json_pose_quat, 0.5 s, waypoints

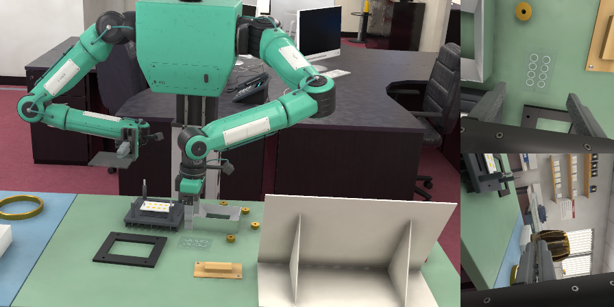R 301 -170 125, 100 0 0, 0 1 100, 4. L 614 121 85, 0 0 -100, 100 0 0, 84. Base. Camera 2004 375 805, -93 -11 -35, -13 99 4
{"right": {"position": [0.301, -0.170, 0.125], "rotation": [0.501, 0.498, 0.502, 0.499], "gripper": 0.004}, "left": {"position": [0.614, 0.121, 0.085], "rotation": [0.001, 0.706, 0.708, -0.001], "gripper": 0.084}, "base": [0.000, 0.000, 0.000]}

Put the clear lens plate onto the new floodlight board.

{"right": {"gripper": 0.000}, "left": {"position": [0.613, 0.131, 0.013], "rotation": [0.001, 0.704, 0.710, -0.004]}}
